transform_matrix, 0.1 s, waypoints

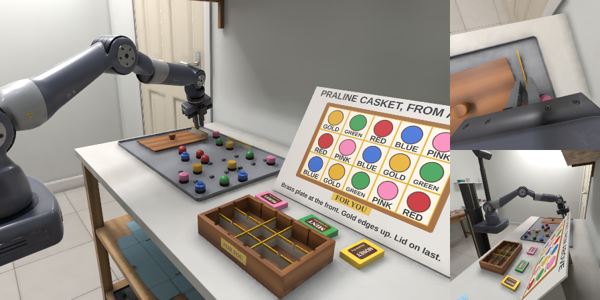R 788 214 53, 33 29 -90, 94 -14 30, 13. Base. Camera 9 -754 393, 65 68 -34, 72 -69 1
matrix: 0.043 0.943 0.329 0.788 0.946 -0.145 0.291 0.214 0.322 0.299 -0.898 0.053; gripper: 0.013
base: 0.000 0.000 0.000

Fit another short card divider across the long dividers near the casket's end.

matrix: 0.048 0.942 0.331 0.793 0.945 -0.150 0.291 0.219 0.324 0.299 -0.897 0.039
